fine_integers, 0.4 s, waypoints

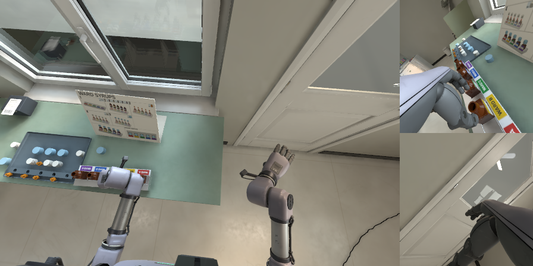R 390 -304 244, 37 -38 -85, 75 -42 52, 96, tips 15 -12 123, 26 105 124, 5 106 125, -16 106 122, -40 102 103. L 246 419 136, 1 -1 -100, 4 -100 1, 56, tips 15 -11 124, 24 -82 125, 5 -82 125, -11 -40 66, -27 -38 59. Base. Camera 216 5 916, 36 4 -93, 10 -99 0
38977,-30437,24448,22614,12661,1895,9600,1504,-1206,12306,2592,10543,12444,500,10634,12532,-1610,10619,12174,-3972,10203,10318,24552,41851,13592,31308,594,118,5562,1473,-1134,12423,2366,-8183,12544,500,-8210,12537,-1131,-4016,6593,-2709,-3779,5912,0,0,0

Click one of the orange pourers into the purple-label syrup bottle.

38983,-30386,24440,22616,12663,1897,9600,1499,-1201,12307,2592,10539,12445,500,10631,12533,-1610,10615,12175,-3972,10200,10320,26257,50121,14571,31328,151,135,2992,1475,-2564,12427,2231,-6765,12549,500,-6740,12541,-1143,-4003,6573,-2724,-3753,5860,0,-2,0
